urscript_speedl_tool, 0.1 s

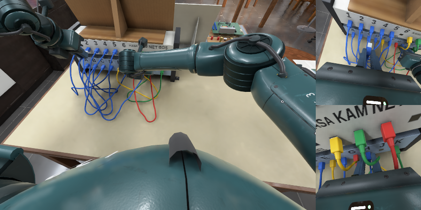R -64 385 499, 10 69 72, 99 0 -14, 19. L -273 272 443, 8 80 59, 99 -1 -13, 13. Base. Head 8 52. Camera 462, 0 79 62, 100 0 0

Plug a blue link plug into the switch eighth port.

speedl(in_tool([0.015, -0.066, -0.159, 0.00, 0.00, 0.00]), a=5) # right
rq_move(211) # right
speedl(in_tool([0.000, 0.000, 0.000, 0.00, 0.00, 0.00]), a=5) # left
rq_move(255) # left
set_base([0.000, 0.000, 0.00])
set_head([0.00, 0.00])
